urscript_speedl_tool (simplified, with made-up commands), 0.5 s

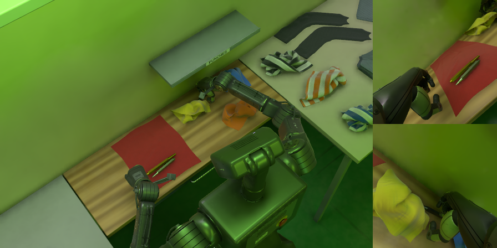R 5 1616 1213, 1 100 -1, -62 1 78, 23, tips 17 23 106, 15 78 111, 6 43 74, -10 40 66, -21 39 60. L -251 1559 772, -8 98 16, 47 18 -87, 10, tips 18 -29 107, 18 -65 107, 6 -43 74, -10 -40 66, -21 -39 60. Base. Camera 2433, -4 83 55, 100 5 0

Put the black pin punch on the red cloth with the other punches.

right: speedl(in_tool([-0.002, 0.020, -0.001, 0.00, 0.00, 0.00]), a=5)
right: rq_move(202)
right: set_thumb([0.000, 0.000, -0.002])
right: set_index([0.002, -0.017, -0.002])
right: set_middle([0.000, 0.000, 0.000])
right: set_ring([0.000, 0.000, 0.000])
right: set_little([0.000, 0.000, 0.000])
left: speedl(in_tool([0.000, 0.000, 0.000, 0.00, 0.00, 0.00]), a=5)
left: rq_move(228)
left: set_thumb([0.000, 0.000, 0.000])
left: set_index([0.000, 0.000, 0.000])
left: set_middle([0.000, 0.000, 0.000])
left: set_ring([0.000, 0.000, 0.000])
left: set_little([0.000, 0.000, 0.000])
set_base([0.000, 0.000, 0.000])
